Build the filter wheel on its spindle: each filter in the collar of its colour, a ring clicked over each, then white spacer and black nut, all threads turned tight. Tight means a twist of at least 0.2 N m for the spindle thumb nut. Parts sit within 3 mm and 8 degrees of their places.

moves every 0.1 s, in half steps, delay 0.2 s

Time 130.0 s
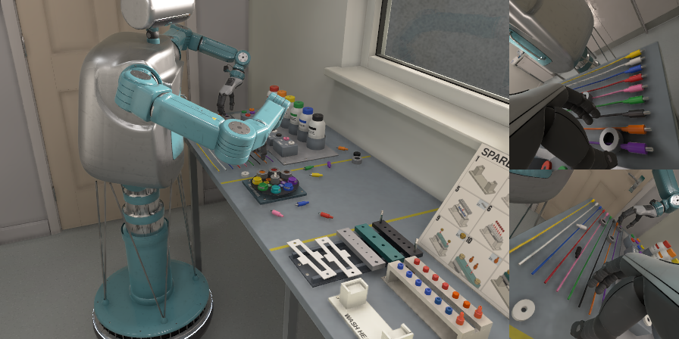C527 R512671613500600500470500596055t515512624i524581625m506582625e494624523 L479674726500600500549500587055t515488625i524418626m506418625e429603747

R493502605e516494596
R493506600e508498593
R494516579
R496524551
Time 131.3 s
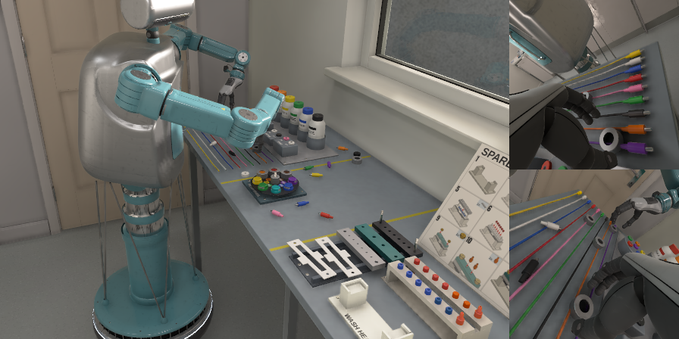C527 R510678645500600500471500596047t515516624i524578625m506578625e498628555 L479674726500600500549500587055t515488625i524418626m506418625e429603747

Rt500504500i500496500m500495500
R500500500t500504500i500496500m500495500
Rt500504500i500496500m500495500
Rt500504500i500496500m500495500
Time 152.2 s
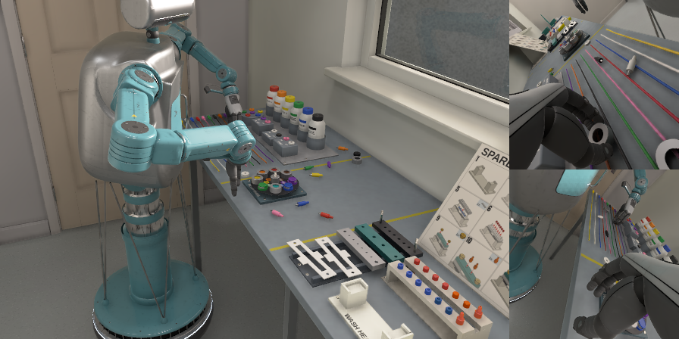C527 R493668544500600500501500600042t515518624i524575625m507575625e441607477 L487681686500600500458500591029t515477624i524434625m506432625e428602747

L501480498
L505458493
L519440469
L536434445500502500500
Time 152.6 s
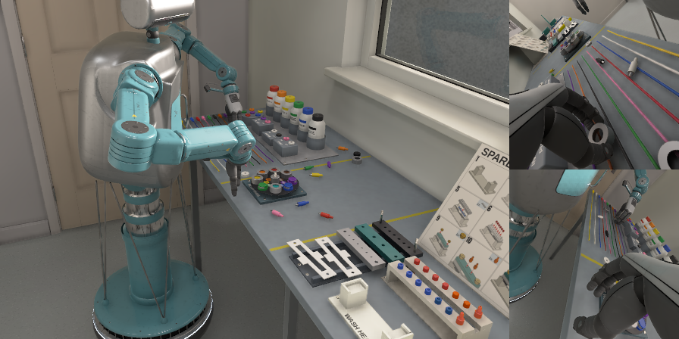C527 R493668544500600500501500600042t515518624i524575625m507575625e441607477 L487679686500600500458500591029t515477624i524434625m506432625e428602747

L549448422
L557466411500504500500
L560482403e628514475
L560490403500502500500e628508463
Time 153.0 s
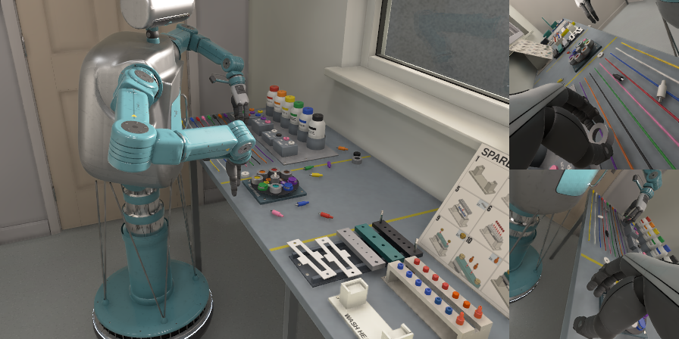C527 R493668544500600500501500600042t515518624i524575625m507575625e441607477 L495667673500600500460500592029t515477624i524434625m506432625e436603747

L560494403500502500500
L556498402498504499500
L553500400498504499500
L549500398
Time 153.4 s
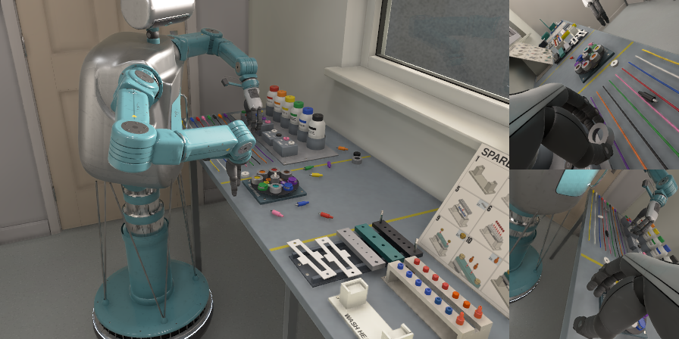C527 R493668544500600500501500600042t515518624i524575625m507575625e441607477 L507665653500600501462499592029t515477624i524434625m506432625e462605739

L545500394500502500500
L540500394498504499500e582506414
L538500393498504499500e573504410
L536500393e564504405
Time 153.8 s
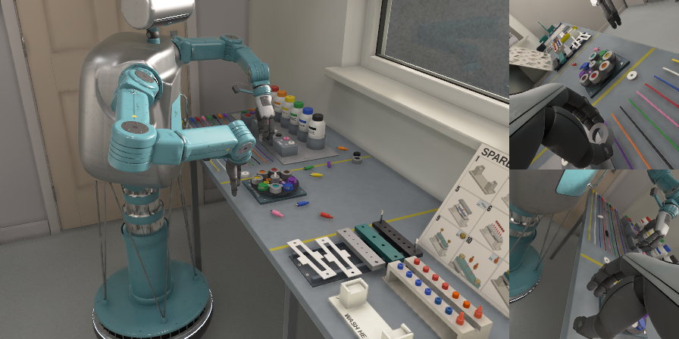C527 R493668544500600500501500600042t515518624i524575625m507575625e441607477 L517665631499600500464499593029t515477624i524434625m506432625e483608723

L534500392500502497500
L532500391500504497500
L531500390498504499500
L528500390500504500500
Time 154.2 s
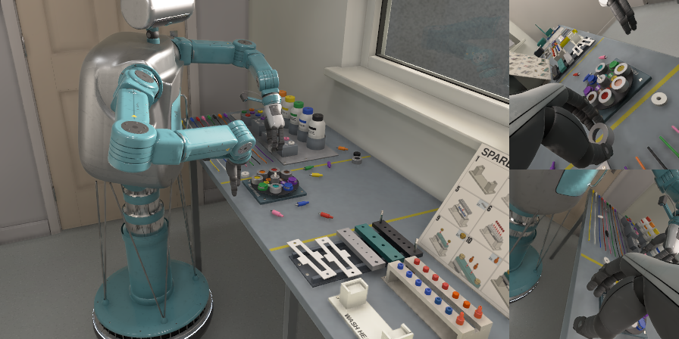C527 R493668544500600500501500600042t515518624i524575625m507575625e441607477 L524665608500600500466500594029t515477624i524434625m506432625e497609703

L525500391e522500391
L524500390498504499500e513500387
L524502390e504506383
L520508394498502499500e494510386
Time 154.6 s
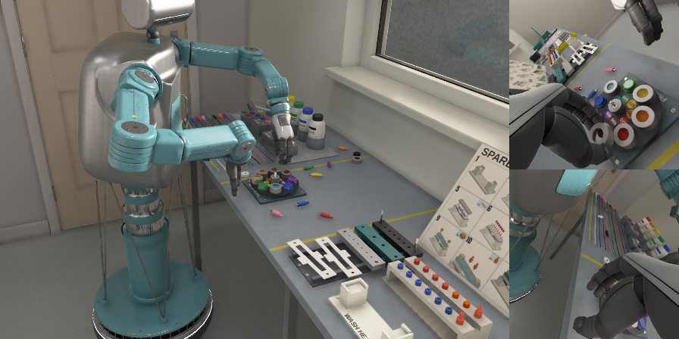C527 R493668544500600500501500600042t515518624i524575625m507575625e441607477 L529665585499600501468499595029t515477624i524434625m506432625e503610680

L516520418500502497500
L512526448
L508518479
L502508494
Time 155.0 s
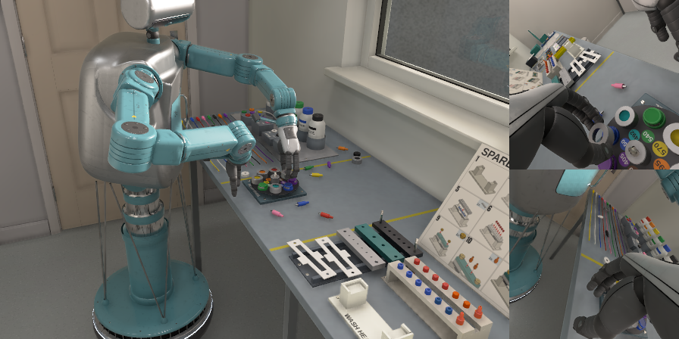C527 R493668544500600500501500600042t515518624i524575625m507575625e441607477 L532668565500600501470499596029t515477624i524434625m506432625e502612657

hold
hold
L502500501
L500500500
L498502499
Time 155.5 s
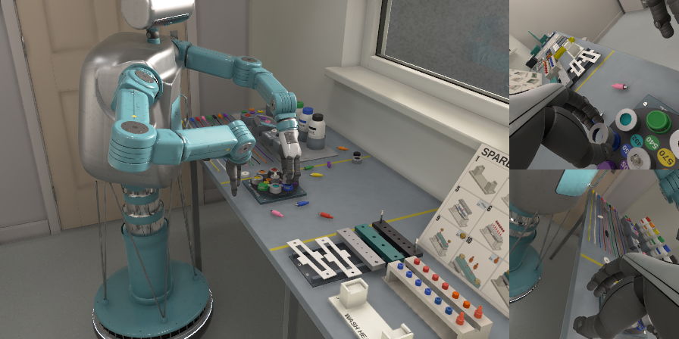C527 R493668544500600500501500600042t515518624i524575625m507575625e441607477 L533670563500600500470500596029t515477624i524434625m506432625e501614653

L497508498
L498516499
L500520500
L500520500
L500516500
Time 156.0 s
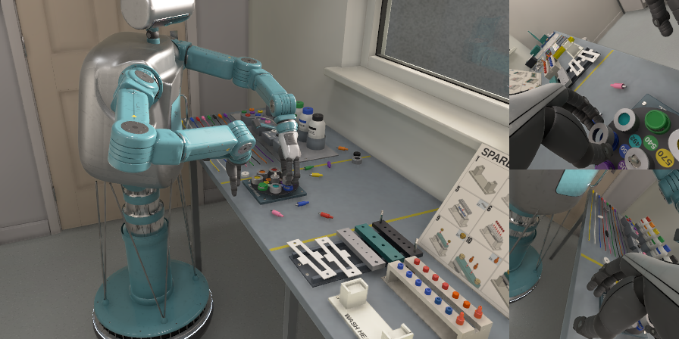C527 R493668544500600500501500600042t515518624i524575625m507575625e441607477 L532671563500600500470500596029t515477624i524434625m506432625e500615653

L501512498
L501508498
hold
hold
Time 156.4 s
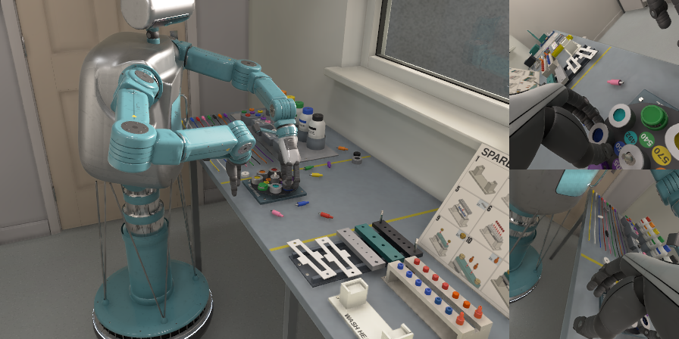C527 R493668544500600500501500600042t515518624i524575625m507575625e441607477 L533675563500600500470500595029t515477624i524434625m506432625e500617652

hold
Lt501494499i500503499m500503499
Lt500499500i500501500m500501500
Lt500501500i500499500m500499500
Lt500501500i500498500m500498500
Lt500502500i500498500m500497500
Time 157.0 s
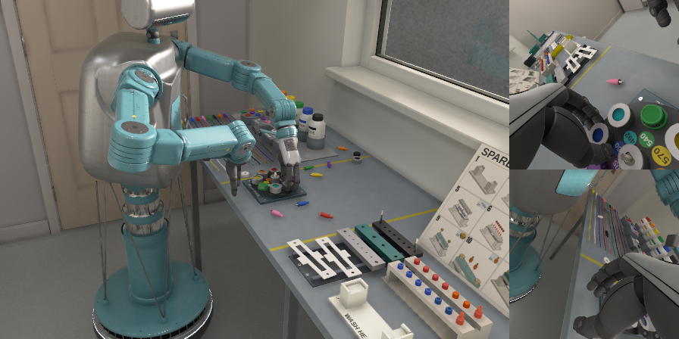C527 R493668544500600500501500600042t515518624i524575625m507575625e441607477 L533675563500600500470500596030t515477624i524434625m507432625e500617652

Lt500503500i500497500m500497500
Lt500505500i500492500m500495500
Lt500503500
Lm500497500
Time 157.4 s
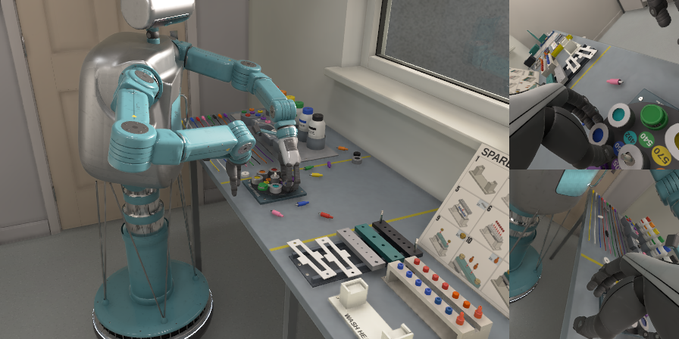C527 R493668544500600500501500600042t515518624i524575625m507575625e441607477 L533675563500600500470500596035t515480624i524431625m507429625e500617652

hold
Lm500499500
hold
L500498500
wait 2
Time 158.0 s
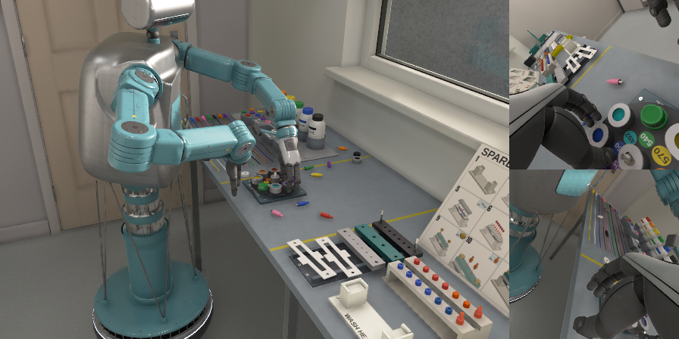C527 R493668544500600500501500600042t515518624i524575625m507575625e441607477 L533675563500600500470500595044t515483624i524424625m507424625e500617652

hold
L501482506t500505500i500494500m500494500
L505466513500498500500
L519464543500492500500
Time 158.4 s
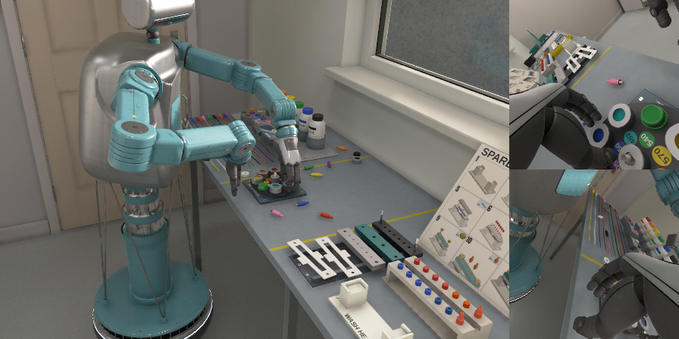C527 R493668544500600500501500600042t515518624i524575625m507575625e441607477 L533675563500600500470500596044t515483624i524424625m507424625e500617652

L533472575500488500500t500502500e514476571
L540482594499484502500
L543490596499484502500
L541498595502484501500
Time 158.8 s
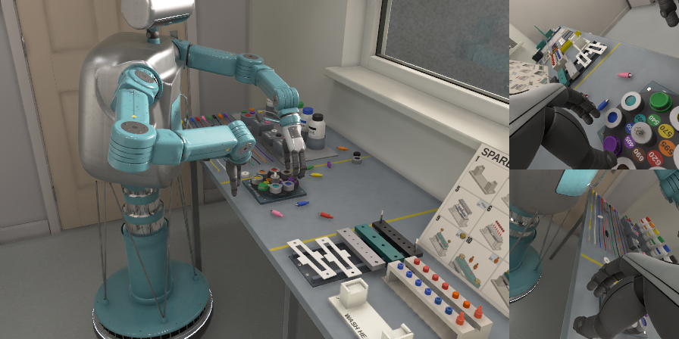C527 R493668544500600500501500600042t515518624i524575625m507575625e441607477 L538668574501600500465501593055t515488624i524418625m507418625e502613661

L543500596502484501500
L543502596500482500500e493494569
L541506595500482500500e491494565
L540514594500484500500
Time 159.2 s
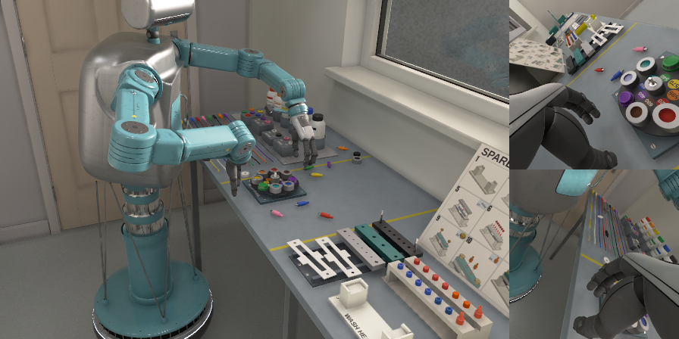C527 R493668544500600500501500600042t515518624i524575625m507575625e441607477 L547667594500600500453500588055t515488624i524418625m507418625e503612677

L539522588502486501500
L530532565502490501500
L517536539500492500500
L506524516
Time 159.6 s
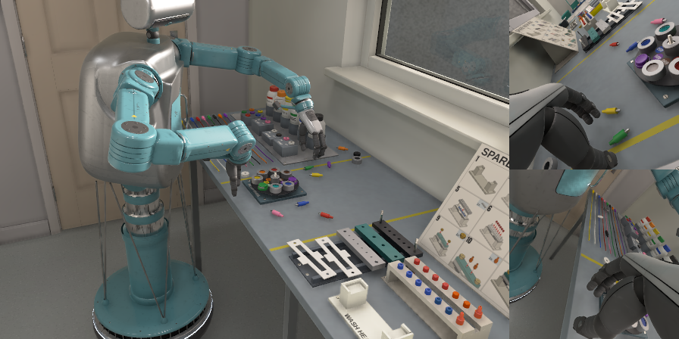C527 R493668544500600500501500600042t515518624i524575625m507575625e441607477 L555670612500600500444500583055t515488624i524418625m507418625e501612690

L501510506
hold
hold
hold
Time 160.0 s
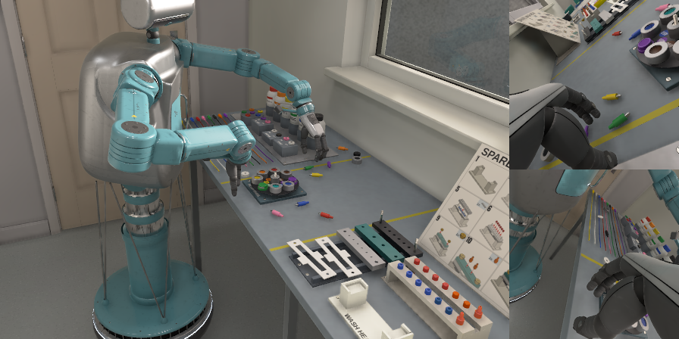C527 R493668544500600500501500600042t515518624i524575625m507575625e441607477 L557675616500600500442500581055t515488624i524418625m507418625e500615692

B501496500
B505487500
B510474500
B515462500
B519452500
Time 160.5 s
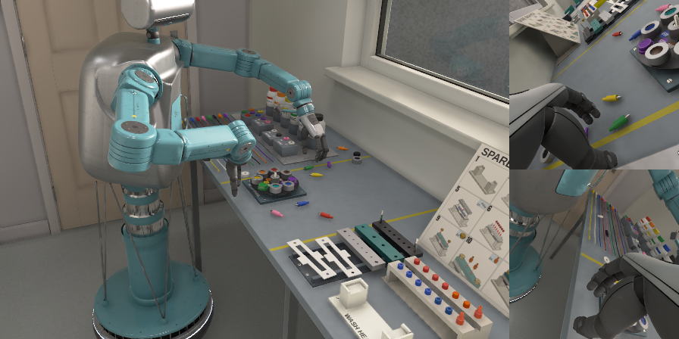C527 R493668542501600500501500600042t515518624i524575625m507575625e442607475 L557675614500600500442500581055t515488624i524418625m507418625e501615690

B521446500
L501500498 B522444501
B521446501
B519452500
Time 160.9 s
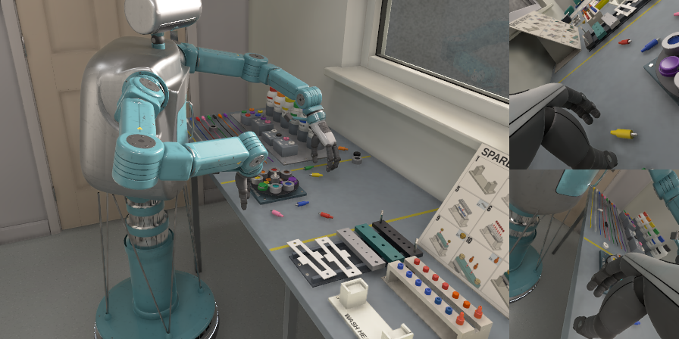C527 R501668523500600500501500600042t515518624i524575625m507575625e449607455 L565675594500600500442500581055t515488624i524418625m507418625e508615670

B516461500
B511472500
B506485500
hold
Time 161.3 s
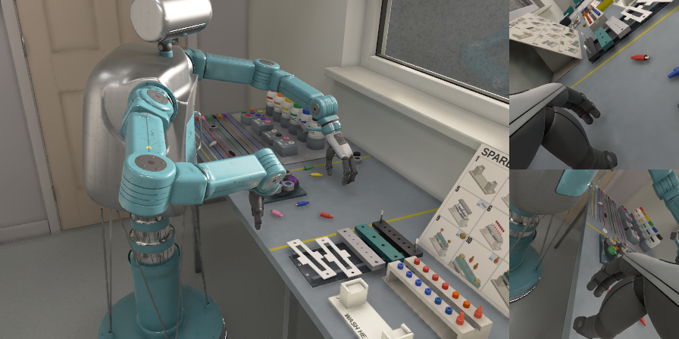C527 R510668501500600500501500600042t515518624i524575625m507575625e458607434 L573675572500600500442500581055t515488624i524418625m507418625e516615649

hold
hold
hold
hold
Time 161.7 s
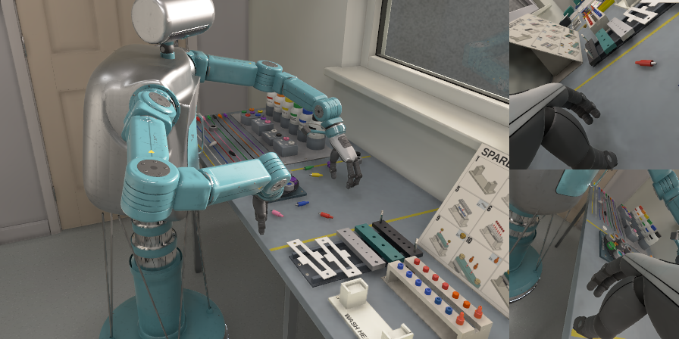C527 R511668498500600500501500600042t515518624i524575625m507575625e459607430 L575675569500600500442500581055t515488624i524418625m507418625e518615645

hold
hold
L507498517500496500500
L516496540500492500500
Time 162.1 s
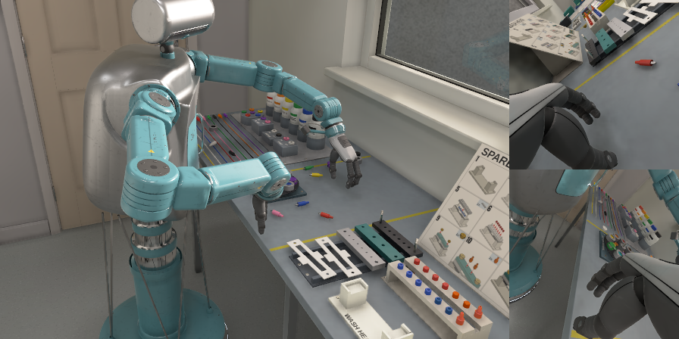C527 R511668498500600500501500600042t515518624i524575625m507575625e459607430 L575675569500600500442500581055t515488624i524418625m507418625e518615645

L528496571500488500500
L538498592500484500500
L543500603500482500500
L541500605500482500500e485496536
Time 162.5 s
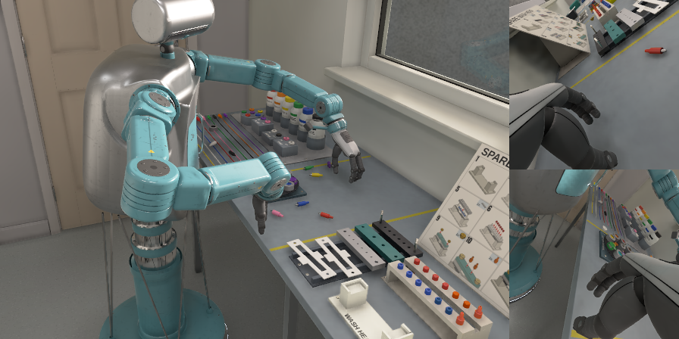C527 R511668498500600500501500600042t515518624i524575625m507575625e459607430 L579674579500600500436500577055t515488624i524418625m507418625e516615649

L543500606500482500500e485494531
L543500606500482500500e488496524
L541500605500482500500
L541500602501482498500
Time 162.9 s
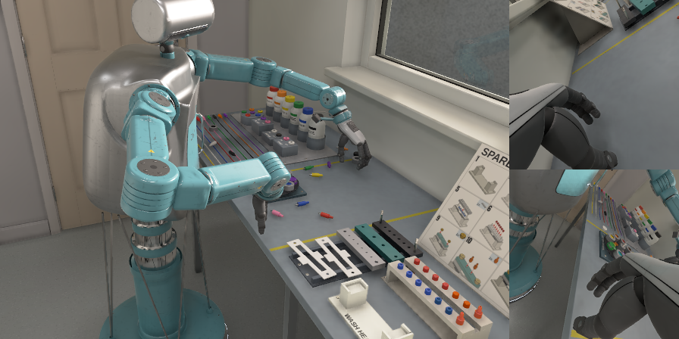C527 R511668497500600500501500600042t515518624i524575625m507575625e459607430 L589674601500600499427500568055t515488624i524418625m507418625e513615657

L533502582503486500500
L525504559502490501500
L514502529500494500500
hold
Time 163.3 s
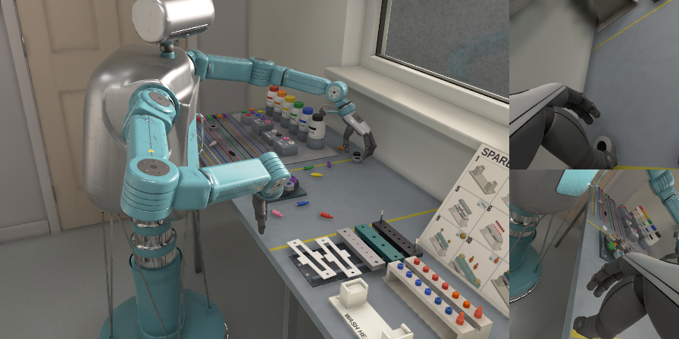C527 R511668498500600500501500600042t515518624i524575625m507575625e459607430 L597674620500600500420500560055t515488624i524418625m507418625e512615659

L500500500
hold
hold
hold
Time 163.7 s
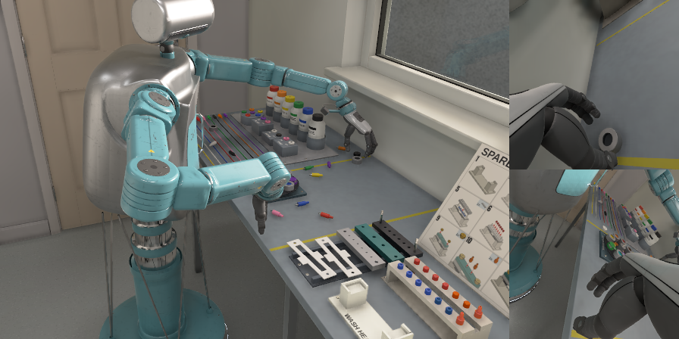C527 R511668497500600500501500600042t515518624i524575625m507575625e459607430 L598675622500600500419500558055t515488624i524418625m507418625e512616659

hold
L500500503
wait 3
L500520500t500495500i500505500m500505500
L499538502
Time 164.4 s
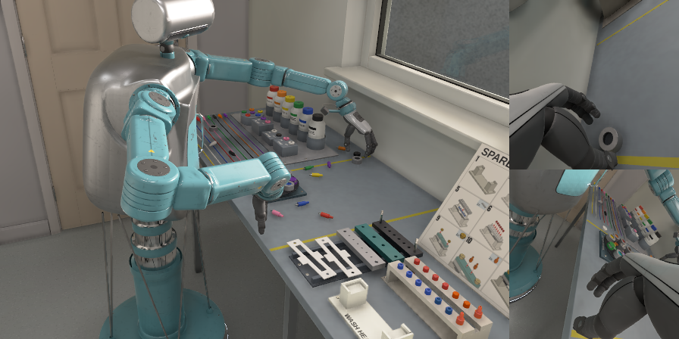C527 R511668498500600500501500600042t515518624i524575625m507575625e459607430 L598675623500600500419500558055t515488624i524418625m507418625e512616659

L499538502t500495500i500505500m500505500
L500522500t500496500i500505500m500505500
L500510500t500496500i500505500m500505500
Lt500496500i500505500m500505500
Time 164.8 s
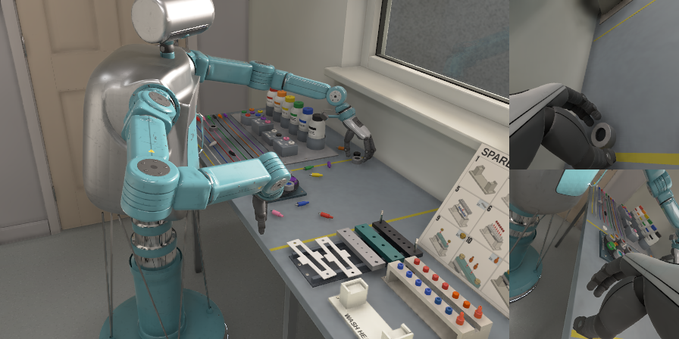C527 R511668498500600500501500600042t515518624i524575625m507575625e459607430 L598680623500600500419500558046t515484624i524423625m507423625e512619658

Lt500496500i500505500m500505500
Lt500496500i500505500m500505500
Lt500496500i500505500m500505500
Lt499500500i500505500m500502500
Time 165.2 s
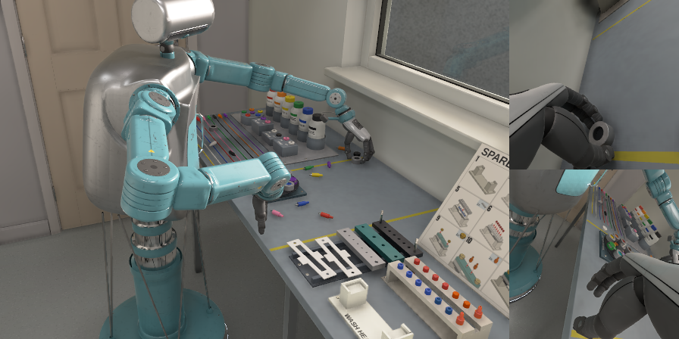C527 R511668497500600500501500600042t515518624i524575625m507575625e459607430 L598681623500600500419500558035t515479624i524429625m507429625e512619657

Lt500498500i500501500
Lt501492498i499502499m500502499
Lt501487497i499503498m500504498
Lt501487497i499505498m500505498
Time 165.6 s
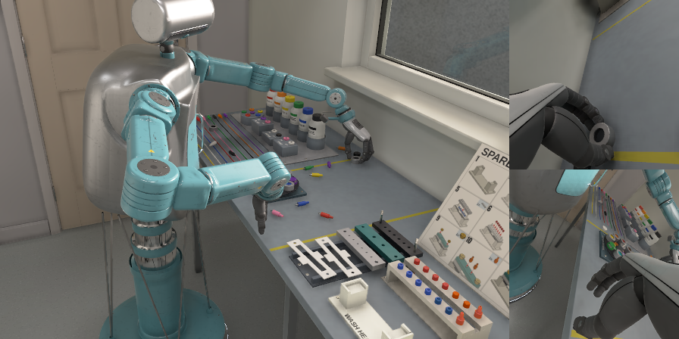C527 R511668497500600500501500600042t515518624i524575625m507575625e459607430 L598681623500600500419500558032t515479625i524433626m507432625e512619657

Li499506499m499506498
hold
hold
L493486493500498500500
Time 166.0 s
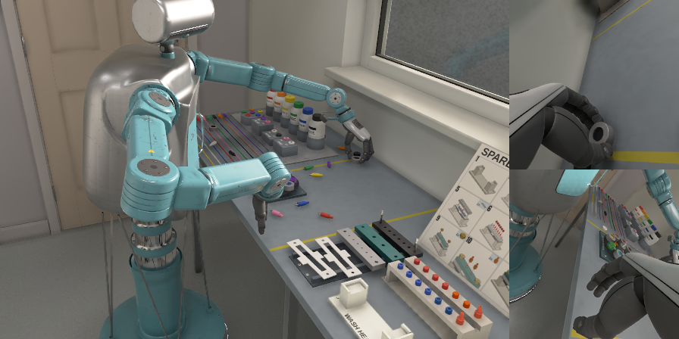C527 R511668497500600500501500600042t515518624i524575625m507575625e459607430 L598681623500600500419500558029t515476624i524432625m507431625e512619657

L481472485
L456470462500494500500e483470545
L429478441500492500500
L414486428499490502500
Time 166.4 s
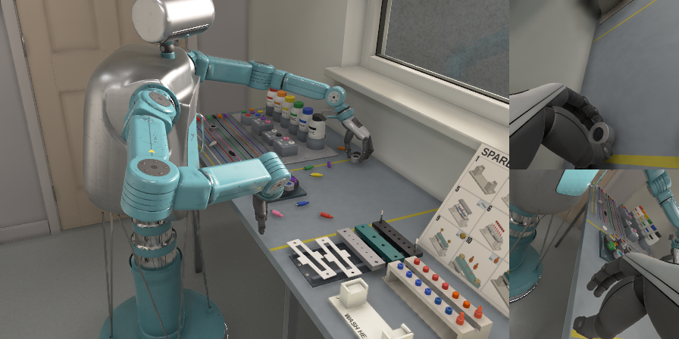C527 R511668497500600500501500600042t515518624i524575625m507575625e459607430 L596679622500600500418500557029t515476624i523432625m506432625e511618660

L412488426499488502500
L413488425499488502500
L413488425499490502500
L413488425499490502500
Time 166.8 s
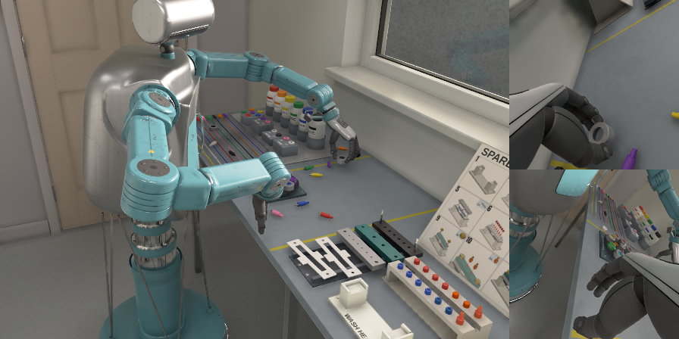C527 R511668498500600500501500600042t515518624i524575625m507575625e459607430 L580675609500600500414500551029t515476624i523432625m506432625e507613669

L413488425500490500500
L413486425500488500500e515504479
L413488425499488502500e522504469
L415488426499490502500
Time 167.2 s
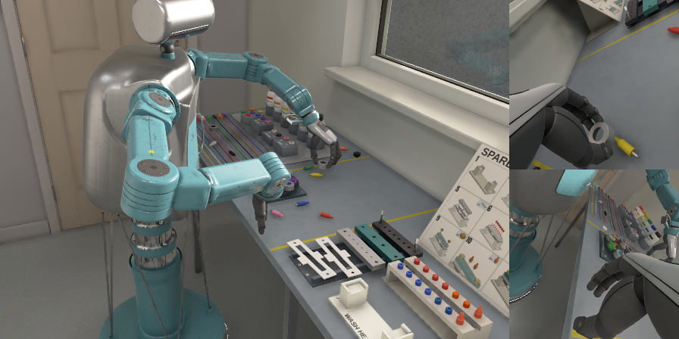C527 R511668497500600500501500600042t515518624i524575625m507575625e459607430 L561672593501600500411500545029t515476624i523432625m506432625e506614669

L417490430499490502500
L432492443500492500500
L451496458500494500500
L474500477
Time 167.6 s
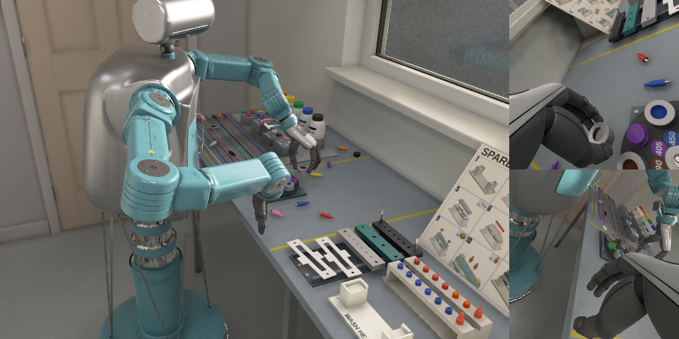C527 R511668497500600500501500600042t515518624i524575625m507575625e459607430 L543670579500600500407500538029t515476624i523432625m506432625e511616661

hold
hold
hold
L500510500
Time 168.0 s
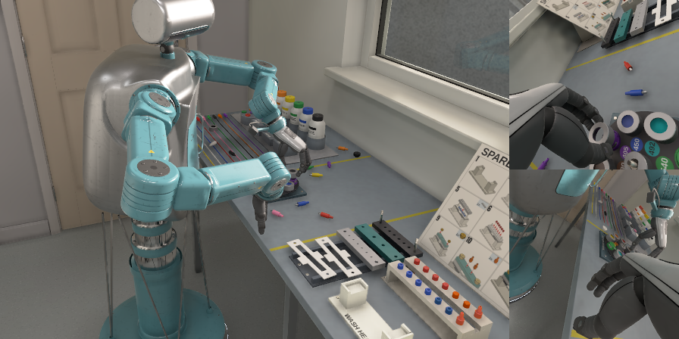C527 R511668498500600500501500600042t515518624i524575625m507575625e459607430 L537669573501600500406501535029t515476624i523432625m506432625e513618656

L500520500t499489498
L498524499
L500520500
L500516500
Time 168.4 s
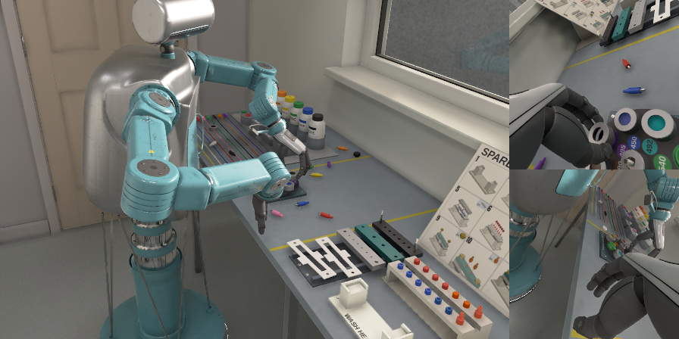C527 R511668497500600500501500600042t515518624i524575625m507575625e459607430 L536672573500600500406500535029t514476624i523433625m506432625e513619656

L500512500
L500508500
Lt502488498
hold
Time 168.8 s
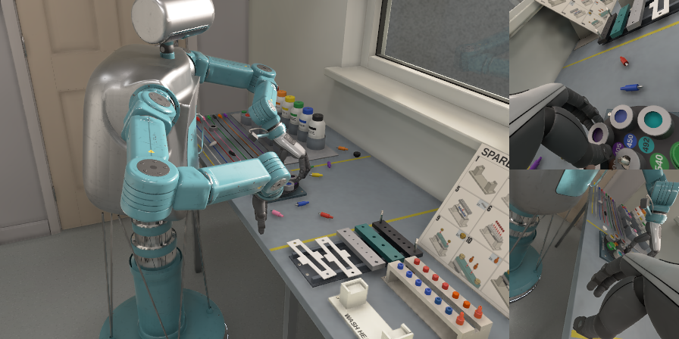C527 R511668497500600500501500600042t515518624i524575625m507575625e459607430 L536674573501600500406501535029t514477624i523433625m506432625e512621656

hold
L501506498
L504506498e503494495
hold
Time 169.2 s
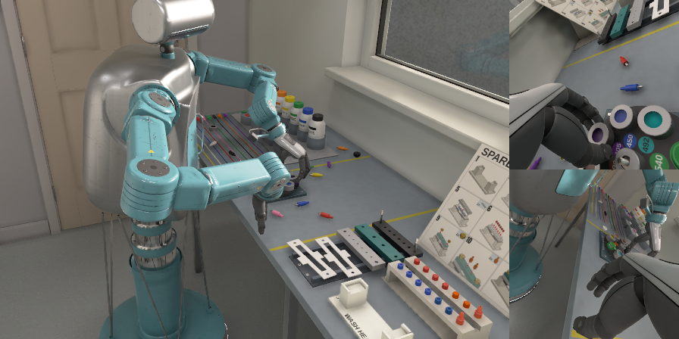C527 R511668497500600500501500600042t515518624i524575625m507575625e459607430 L537675573501600500406501535029t514477625i523434625m506433624e512621655

hold
hold
hold
L500486500
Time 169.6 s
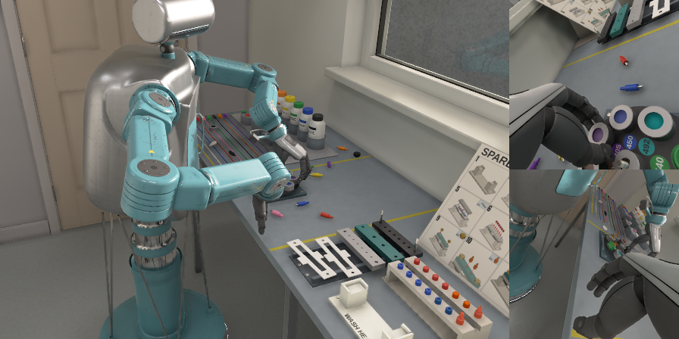C527 R511668497500600500501500600042t515518624i524575625m507575625e459607430 L537675573500600500406500535029t514477625i523433625m506432625e513620655

L500474500
L499470502
L497476505
L498486503
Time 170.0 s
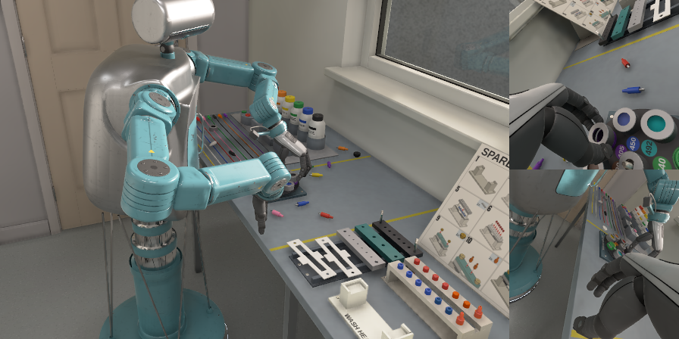C527 R511668497500600500501500600042t515518624i524575625m507575625e459607430 L537672573500600500406500535029t514477625i523433625m506432625e513619655

hold
hold
hold
Lt501494499i500503500m500502500
Lt500501500i500501500m500501500
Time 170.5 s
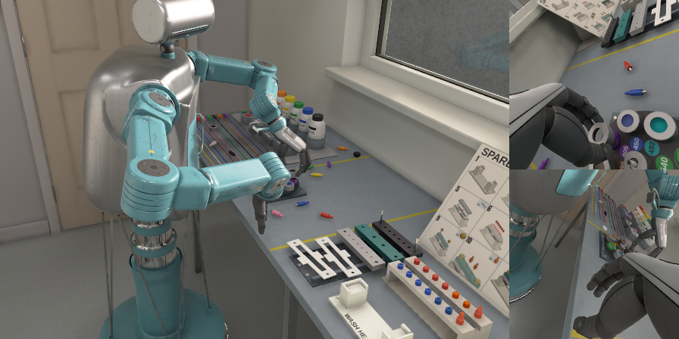C527 R511668497500600500501500600042t515518624i524575625m507575625e459607430 L537669573500600500406500535029t514477625i523433625m506432625e513618656

L500498500i500499500m500499500
Lt500501500i500498500m500498500
Lt500501500i500497500m500497500
Lt500503500i500497500m500497500
